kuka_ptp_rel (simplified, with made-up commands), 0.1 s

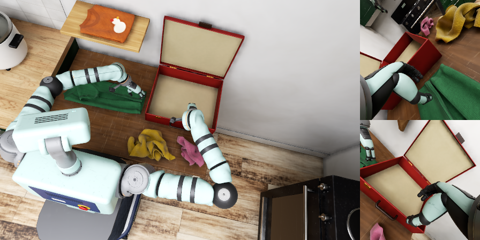R joints 118 115 -101 133 -118 70 -153, 426 -355 1043, -1 0 -100, 100 0 -1, 52, tips 12 7 105, 18 72 105, 3 72 105. L joints 83 27 -68 70 116 -66 -21, 540 -59 867, 1 0 -100, 0 100 0, 41, tips 12 -13 104, 18 -66 105, 3 -66 105. Torso joints 211. Base. Camera -40 -299 2036, 40 -2 -92, 23 -97 12

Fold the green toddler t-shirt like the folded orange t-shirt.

R: GRIP(52.8)
L: PTP_REL {A1 -0.66, A2 -0.56, A3 -0.14, A4 -0.42, A5 -0.72, A6 0.59, A7 -0.45}
L: GRIP(41.0)
